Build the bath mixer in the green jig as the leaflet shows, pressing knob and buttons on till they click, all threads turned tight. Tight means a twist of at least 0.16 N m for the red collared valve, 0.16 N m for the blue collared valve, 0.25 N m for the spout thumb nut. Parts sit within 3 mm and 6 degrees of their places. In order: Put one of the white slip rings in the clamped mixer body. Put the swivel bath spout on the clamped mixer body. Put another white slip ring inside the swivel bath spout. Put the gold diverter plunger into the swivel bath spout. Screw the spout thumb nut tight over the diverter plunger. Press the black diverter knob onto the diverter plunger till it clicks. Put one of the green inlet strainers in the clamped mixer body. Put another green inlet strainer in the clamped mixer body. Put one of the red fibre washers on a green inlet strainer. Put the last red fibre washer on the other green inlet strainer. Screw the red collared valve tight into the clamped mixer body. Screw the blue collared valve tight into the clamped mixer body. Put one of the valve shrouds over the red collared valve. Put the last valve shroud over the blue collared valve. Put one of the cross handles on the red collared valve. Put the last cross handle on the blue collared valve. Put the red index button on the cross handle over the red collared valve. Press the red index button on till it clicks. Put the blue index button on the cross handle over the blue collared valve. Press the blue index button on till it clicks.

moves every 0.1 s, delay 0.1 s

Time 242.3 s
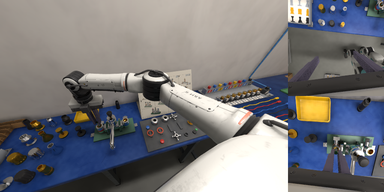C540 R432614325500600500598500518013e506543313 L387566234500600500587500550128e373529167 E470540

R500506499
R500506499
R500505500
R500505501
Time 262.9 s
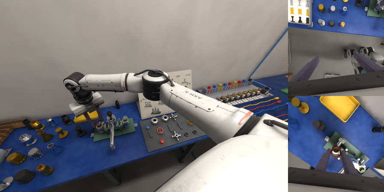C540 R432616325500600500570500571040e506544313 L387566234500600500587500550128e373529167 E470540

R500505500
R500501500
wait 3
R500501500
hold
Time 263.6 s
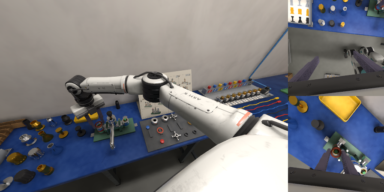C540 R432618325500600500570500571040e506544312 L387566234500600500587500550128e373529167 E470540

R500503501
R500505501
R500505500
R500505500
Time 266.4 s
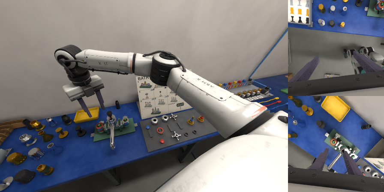C540 R442590325499600501572500569056e517530319 L388566234500600500587500550128e373529167 E470540

R547505501499509499500
R550511500499510500500
R551513500499510500500
R551514501499510499500
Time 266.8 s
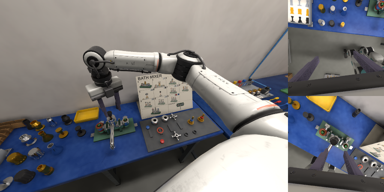C540 R464593325499600501581501558056e539533326 L388566234500600500587500550128e373529167 E470540

R551515501499510499500
R551516501499510499500
R550515501500510499500
R550515501500510499500
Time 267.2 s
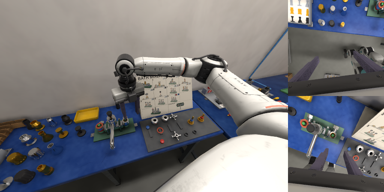C540 R486600326499600501589500545056e561537327 L388566234500600500587500550128e373529167 E470540

R551515501499510499500
R550516501499510499500
R548518501500509500500
R544523501500507499500
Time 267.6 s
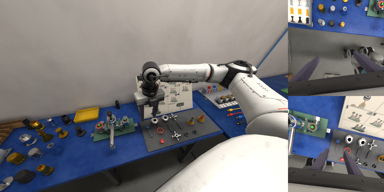C540 R508607326499600500595501531056e583540321 L387566234500600500587500550128e373529167 E470540

R538526501500505499500
R528529500
R519530500500501500500
R511527500
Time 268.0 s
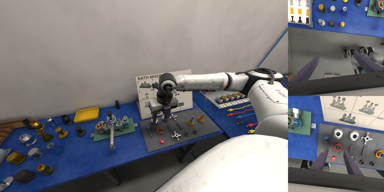C540 R521620326500600500596500527056e595543314 L387566234500600500587500550128e373529167 E470540

R505523500
R502517500
R500511501
R500506500
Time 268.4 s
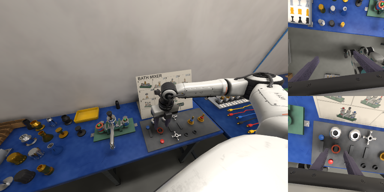C540 R523627326500600500596500527056e595546313 L387566234500600500587500550128e373529167 E470540

hold
hold
hold
R500506501
R500513501
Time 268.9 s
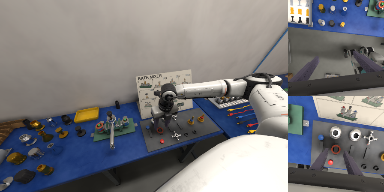C540 R522628326500600501596500527056e595546313 L387566234500600500587500550128e373529167 E470540

R500517500
R499517499
R500513500
R500508500
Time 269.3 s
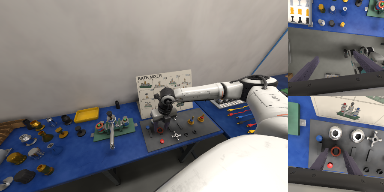C540 R522635326500600500596500527056e594549314 L387566234500600500587500550128e373529167 E470540

R500504500500500500500
hold
R500500500
hold
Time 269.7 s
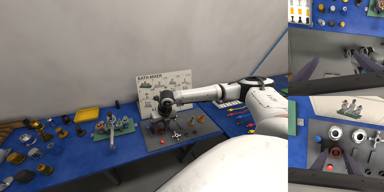C540 R522637326500600500596500527056e594549314 L387566234500600500587500550128e373529167 E470540

R500500500500500500481
hold
hold
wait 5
R498491500
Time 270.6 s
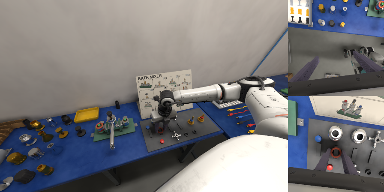C540 R522637326500600500596500527040e594549314 L387566234500600500587500550128e373529167 E470540

R495482501
R485478503
R475477504
R465477505e470495517
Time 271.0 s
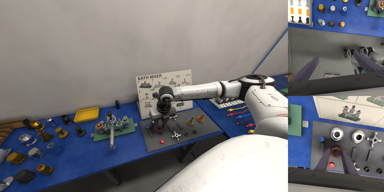C540 R518629327500600500596500527040e589547317 L388566234500600500587500550128e373529167 E470540

R458479506e462494519
R454480507
R453481507
R453483507
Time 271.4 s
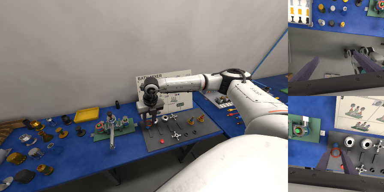C540 R499620330500600500596500527040e571545325 L387566234500600500587500550128e373529167 E470540

R453484507
R457486506
R461489506
R467494505
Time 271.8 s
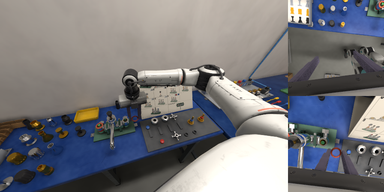C540 R479613333501600500596500526040e552544327 L387566234500600500587500550128e373529167 E470540

R473500504
R481506503
R489512502
R496512502
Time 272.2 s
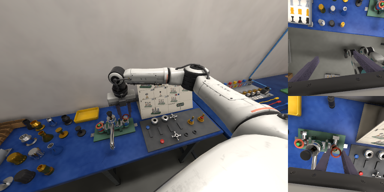C540 R469614335500600500596500527040e543545327 L387566234500600500587500550128e373529167 E470540

R499510501
R500506500
hold
hold
